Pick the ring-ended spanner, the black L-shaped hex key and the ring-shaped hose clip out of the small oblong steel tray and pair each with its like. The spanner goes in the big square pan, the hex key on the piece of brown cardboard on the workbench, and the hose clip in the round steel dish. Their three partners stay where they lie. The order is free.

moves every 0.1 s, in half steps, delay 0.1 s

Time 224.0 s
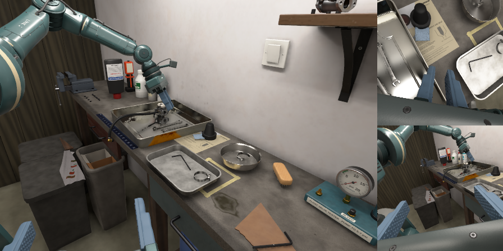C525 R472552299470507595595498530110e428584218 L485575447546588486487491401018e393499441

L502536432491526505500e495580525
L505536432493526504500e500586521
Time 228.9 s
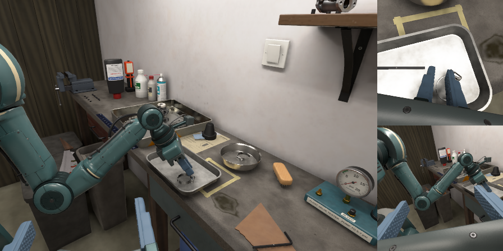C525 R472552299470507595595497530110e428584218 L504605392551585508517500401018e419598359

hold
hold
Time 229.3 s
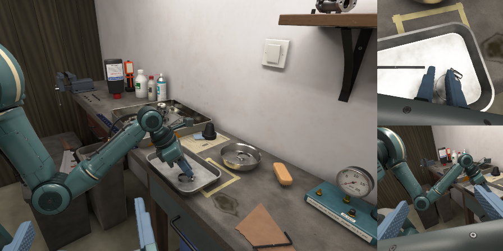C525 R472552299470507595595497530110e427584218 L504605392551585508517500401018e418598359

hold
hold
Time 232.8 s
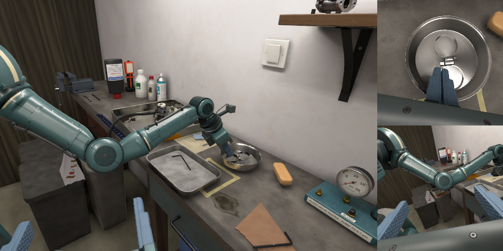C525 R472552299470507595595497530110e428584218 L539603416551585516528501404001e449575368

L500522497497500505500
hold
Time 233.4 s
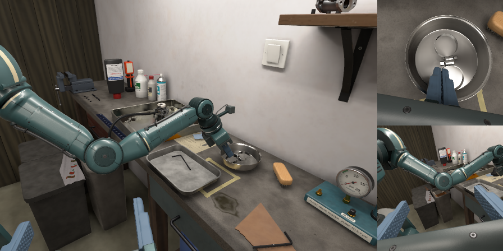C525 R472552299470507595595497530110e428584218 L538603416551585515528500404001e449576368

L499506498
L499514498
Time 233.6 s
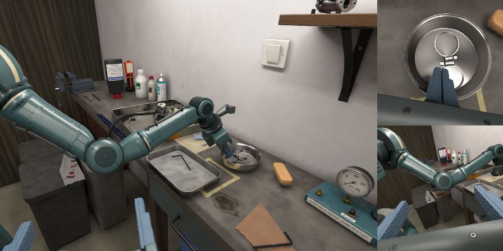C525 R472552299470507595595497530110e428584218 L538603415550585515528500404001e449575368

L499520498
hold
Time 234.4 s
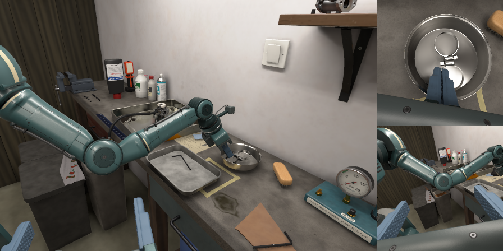C525 R472552299470507595595497530110e428584218 L538603415551584515528500404001e449576367

L499488496498488504500e510486484
L499490493500478500500e509484468
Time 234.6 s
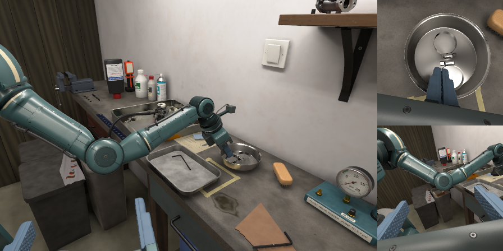C525 R472552299470507595595498530110e428584218 L538602415549586516532500405001e450574366

L498496491500482500500
L500498497
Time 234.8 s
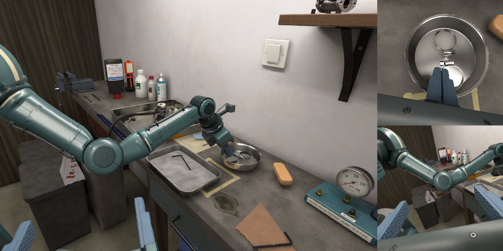C525 R472552299470507595595497530110e428584218 L538602414548585519538500407001e450574364

hold
hold
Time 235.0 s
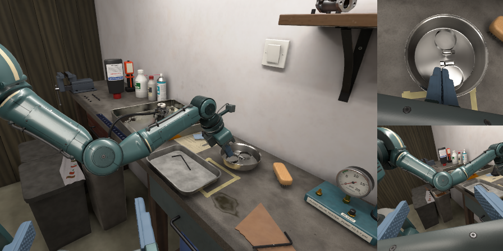C525 R472552299470507595595497530110e427583218 L538602414548586520539500408001e451573363

L504508505
L509518508
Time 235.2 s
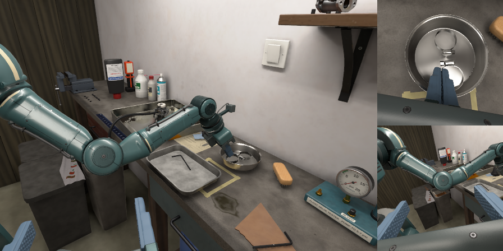C525 R472552299470507595595497530110e427583218 L538602414548586520539500408001e451573363

L507522508
L503520503e502498496
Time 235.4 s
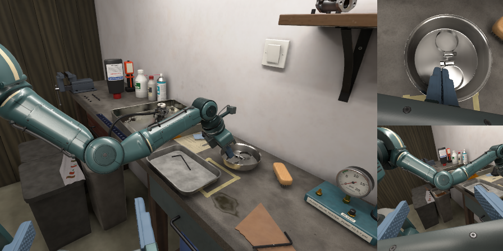C525 R472552299470507595595497530110e427583218 L539604415547586520539500408001e451573364

hold
hold
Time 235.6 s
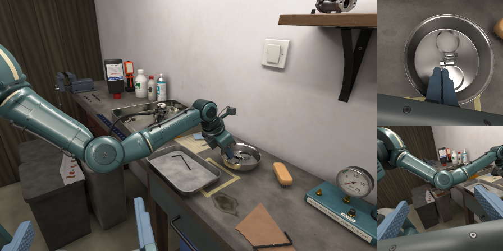C525 R472552299470507595595497530110e427583218 L539604415548585520539500408001e451573364

hold
L499506498
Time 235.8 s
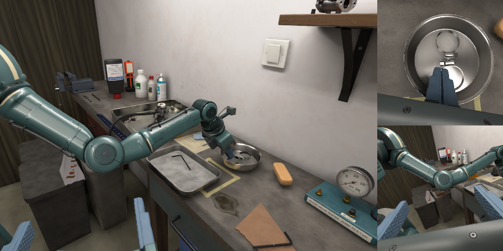C525 R472552299470507595595497530110e427583218 L539604415548585520539500408001e451572363

L499502498
L500500497
L502498499501500502514
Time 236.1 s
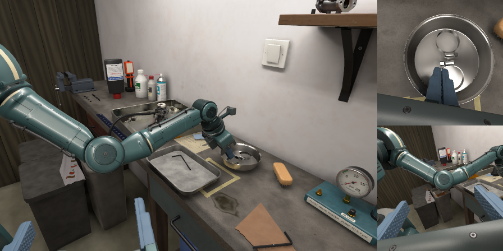C525 R472552299470507595595497530110e427584218 L539605415548585520539500408001e451572363

hold
L500496500500500500500
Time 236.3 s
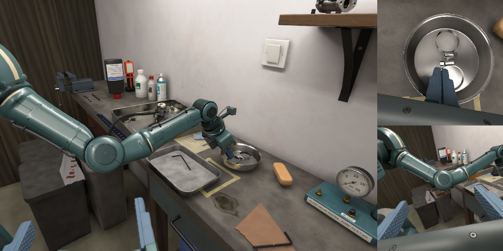C525 R472552299470507595595497530110e427584218 L539604415547586520539500408001e451572363

hold
L500494500
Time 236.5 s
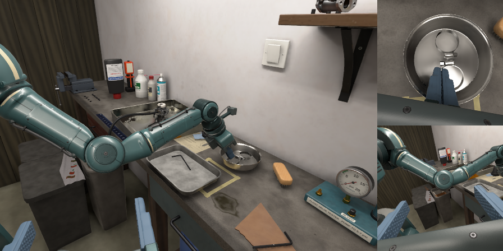C525 R472552299470507595595497530110e427584218 L539604415547586520539500408001e452572363

L500484500
L496470501
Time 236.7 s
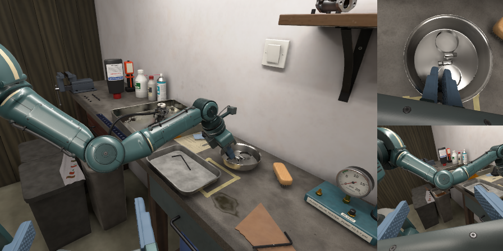C525 R472552299470507595595497530110e427584218 L539604415547586520539500408013e452572363

L477454501
L456448504500502500500
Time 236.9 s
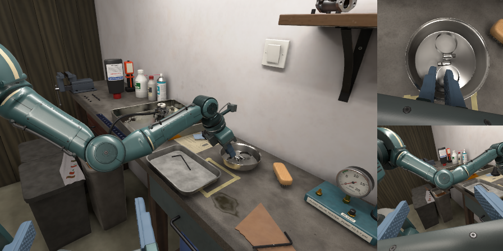C525 R472552299470507595595497530110e427583218 L539601415548586520539500408014e452571363

L429466506
L410488509500502500500
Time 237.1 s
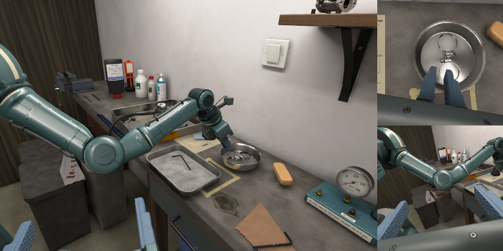C525 R472552299470507595595497530110e427583218 L535595415548586520539500408014e452572361

L402500509
L400502510500502500500
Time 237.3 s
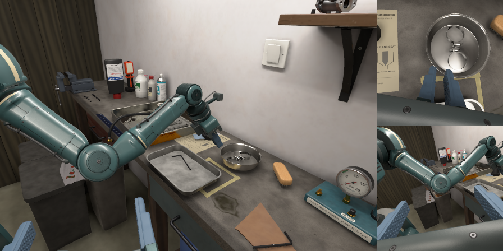C525 R472552299470507595595497530110e427584218 L525593416548585520538500407014e448575358

L399504508e458540486
L402506509500502500500
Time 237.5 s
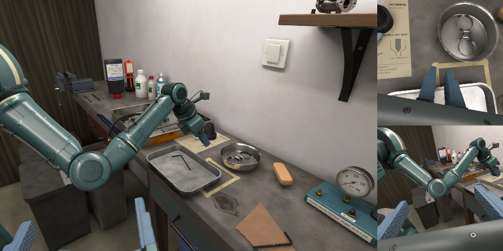C525 R472552299470507595595497530110e428583218 L514593417549585520537500407014e444580355

L409514508
L422526507500502500500
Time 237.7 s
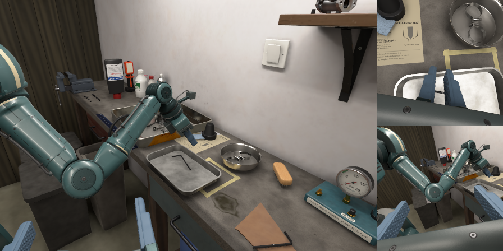C525 R472552299470507595595497530110e428584218 L504593418549585519537500407014e439584354

L450536506
L479538503
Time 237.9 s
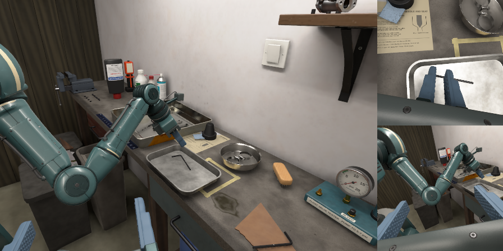C525 R472552299470507595595497530110e428584218 L494596419550585519536500407014e434588351

L494524502
hold
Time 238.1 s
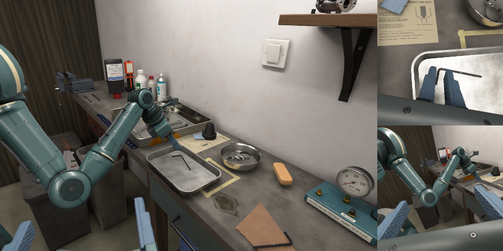C525 R472552299470507595595497530110e428584218 L492599419549585519536500407014e433589351

L500502500
hold
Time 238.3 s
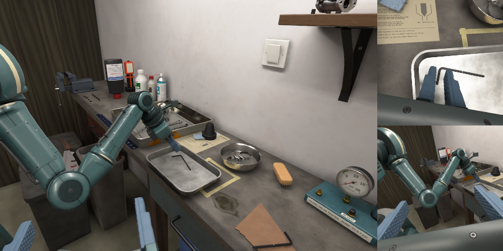C525 R472552299470507595595497530110e428584218 L492600419549585519536500407014e432589351

L502504499
L502516499
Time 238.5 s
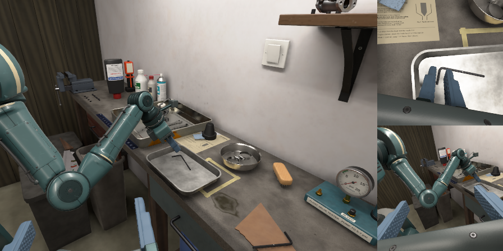C525 R472552299470507595595497530110e427584218 L492601419549585519536500407014e432589351

L503528500
L503532500e483512496
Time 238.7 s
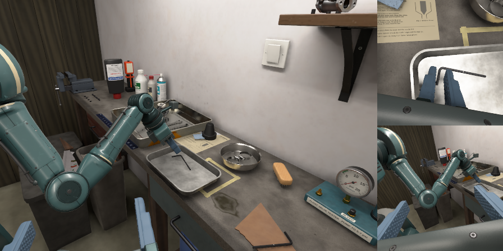C525 R472552299470507595595497530110e427584218 L492603419549585519536500407014e432589350

L502528499e485510497
L499516498
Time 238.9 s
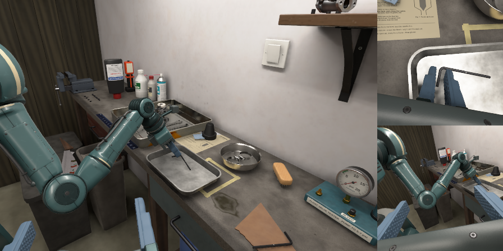C525 R472552299470507595595498530110e427584218 L493606419549585519536500407014e430590350

hold
hold
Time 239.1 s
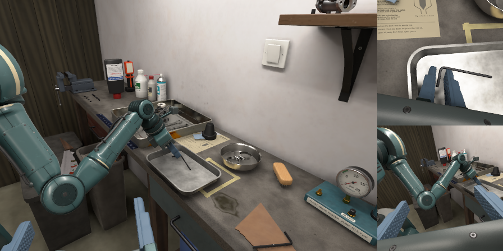C525 R472552299470507595595497530110e428584218 L493606419550584520536500407014e429591350

L500508500498498501485
hold
hold
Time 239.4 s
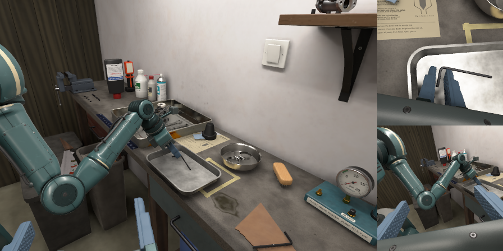C525 R472552299470507595595497530110e427584218 L493606419550584520536500407014e429591350

hold
hold
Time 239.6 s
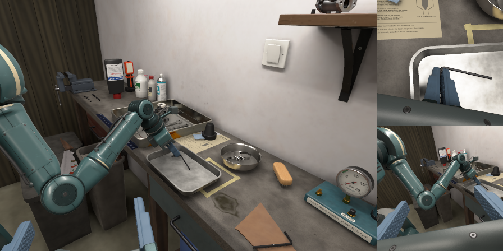C525 R472552299470507595595497530110e427584218 L492606420550584520537501407003e429591350

L503508495498502501500
hold
L502496496
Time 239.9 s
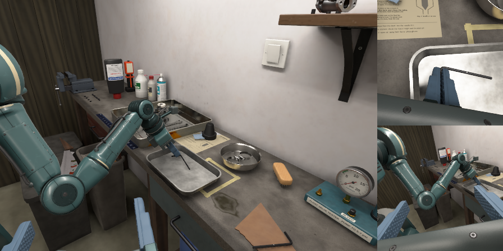C525 R472552299470507595595497530110e427584218 L492606420550584520537501407003e429591350

L502482496
L502462499
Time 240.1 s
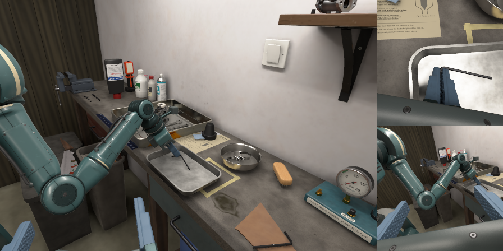C525 R472552299470507595595497530110e427584218 L493606419549585520536501407003e429591350

L500452500
L500468500
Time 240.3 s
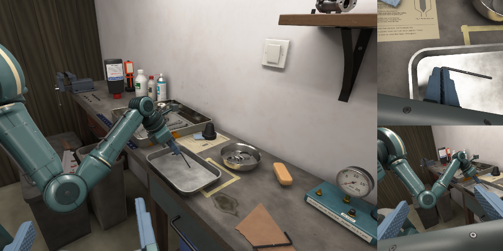C525 R472552299470507595595498530110e428584218 L493603419549585519536500407003e431590350

L500488500
hold
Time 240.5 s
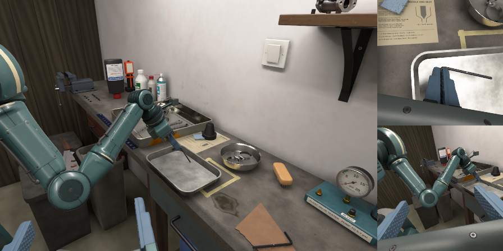C525 R472552299470507595595497530110e428584218 L493599419549585519536500407003e433588351

hold
L514498488500502500500
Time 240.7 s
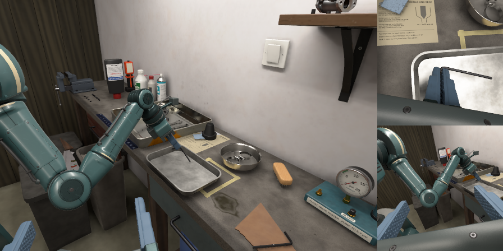C525 R472552299470507595595497530110e428584218 L493598419549585519536500407003e433588351

L530494471500508500500
L547494451500518500500
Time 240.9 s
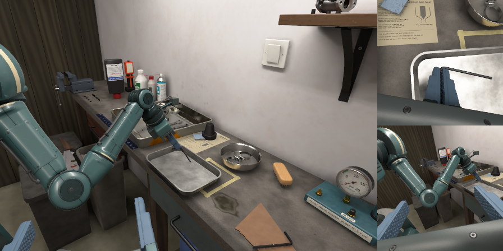C525 R472552299470507595595497530110e428584218 L495598417549585519535500406003e434587350

L558496439500530500500e508492493
L566498432500536500500e507496502
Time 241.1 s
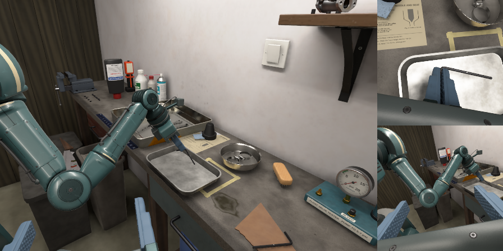C525 R472552299470507595595497530110e428584218 L499598413550585516530500405003e434587349

L569498430499538498500e504502517
L569498427499538498500e509498516
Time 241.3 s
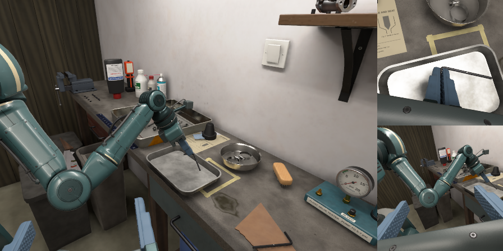C525 R472552299470507595595497530110e428584218 L505597406552585510517501401003e435586349

L567500428499538498500e516490510
L567498428500538497500
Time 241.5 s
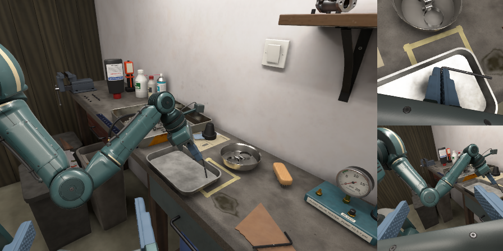C525 R472552299470507595595497530110e428584218 L513597398553585502503500400003e436586351

L567498428500536500500
L569498427500538500500
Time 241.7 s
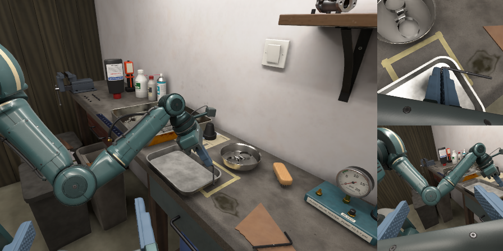C525 R472552299470507595595497530110e428584218 L520597391553585494489500401003e438584352

L567500428500538500500
L566502430500536497500
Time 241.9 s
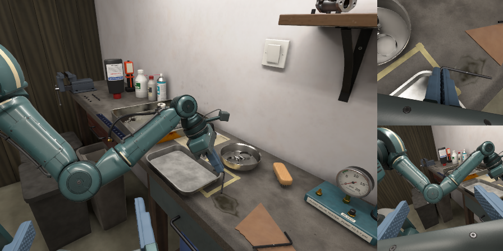C525 R472552299470507595595497530110e428584218 L528597383551585487475500403003e442581352

L566506430500536497500
L566510430499538498500
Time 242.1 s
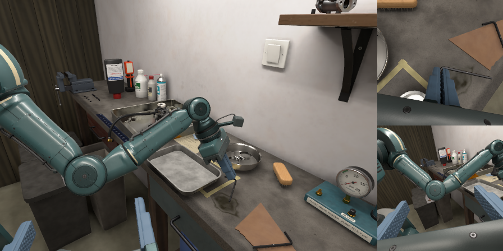C525 R472552299470507595595497530110e428584218 L535598375549585480462500408003e446578353

L566518432499536498500
L558530442499528498500
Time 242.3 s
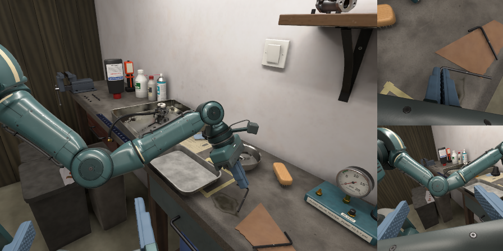C525 R472552299470507595595497530110e428584218 L544599365544585471446500416003e452570356

L546542455502518499500
L526542475502510499500
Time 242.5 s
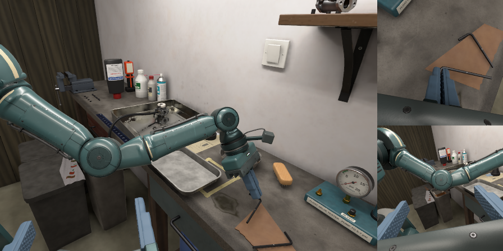C525 R472552299470507595595497530110e428584218 L549603359542585467438499421003e455566358

L511534491
L503518500
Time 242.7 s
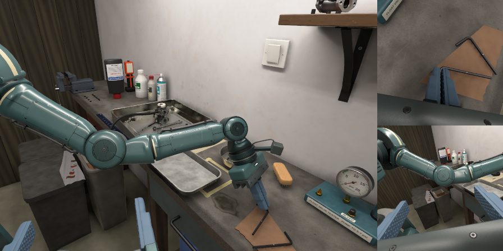C525 R472552299470507595595497530110e428584218 L551607357541585466436500423003e456565359

L498508501
L498502501
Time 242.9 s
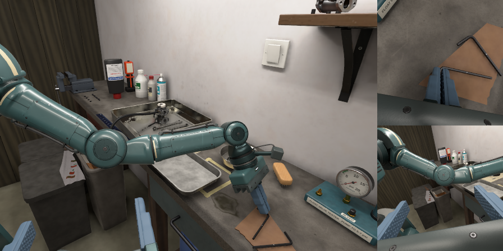C525 R472552299470507595595497530110e428584218 L552609357541585466436500423003e456565360

hold
hold
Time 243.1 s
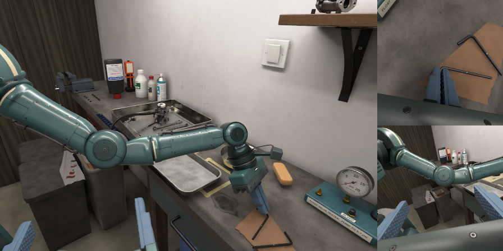C525 R472552299470507595595497530110e428584218 L552609357541585466436500423003e456565359

L500502500
L500506500
L500508500
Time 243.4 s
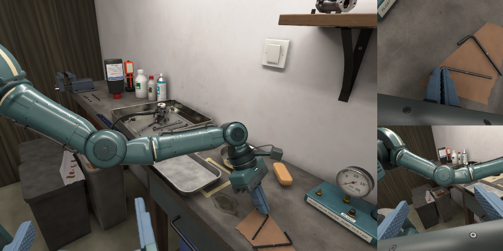C525 R472552299470507595595497530110e428584218 L552609357541585466436500423003e456565360

L500500500
hold
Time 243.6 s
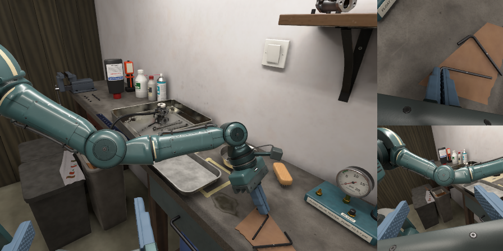C525 R472552299470507595595497530110e428584218 L552609357541585466436500423003e456565360

hold
hold
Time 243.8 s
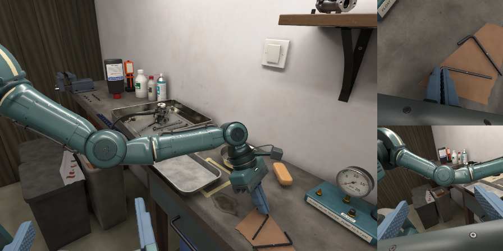C525 R472552299470507595595497530110e428584218 L552609357541585466436500423003e456565359

hold
hold
L500498500500500500510
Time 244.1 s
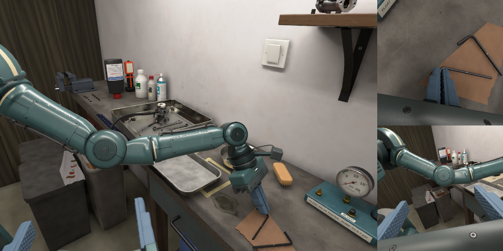C525 R472552299470507595595497530110e428584218 L552609357541585466436500423003e456565359

hold
L500496500
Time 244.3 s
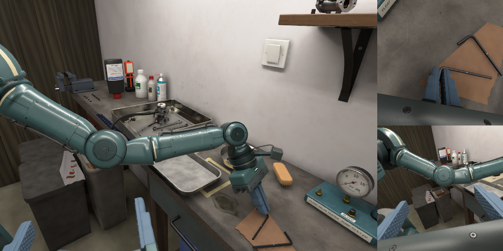C525 R472552299470507595595497530110e428584218 L552609357541585466436500423013e456565359

L500494500
L500480500
